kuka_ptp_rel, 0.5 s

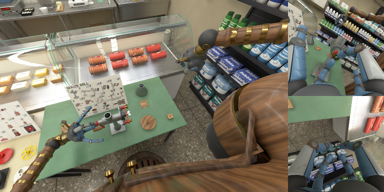R joints 89 110 -102 130 72 -61 99, 565 -517 383, 36 -21 -91, 58 -72 39, 40, tips 0 -30 179, 30 0 179, 0 29 179, -29 0 178. L joints 98 48 -124 94 -31 71 -131, 458 193 188, 9 -99 14, -27 11 96, 16, tips 0 19 162, 121 0 175, 0 -17 161, -116 0 177. Torso joints 468. Base. Camera 102 -24 901, 53 -19 -82, -34 -94 0

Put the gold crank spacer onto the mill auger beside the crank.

L: PTP_REL {A1 0.04, A2 0.13, A3 0.24, A4 -0.26, A5 0.11, A6 0.45, A7 0.04}
L: GRIP(25.1)
L: SET_thumb({thumb_x 0.0, thumb_y 7.9, thumb_z 1.0})
L: SET_index({index_x 2.5, index_y 0.0, index_z -1.5})
L: SET_middle({middle_x 0.1, middle_y -8.2, middle_z 1.3})
L: SET_ring({ring_x -2.8, ring_y 0.0, ring_z -1.3})
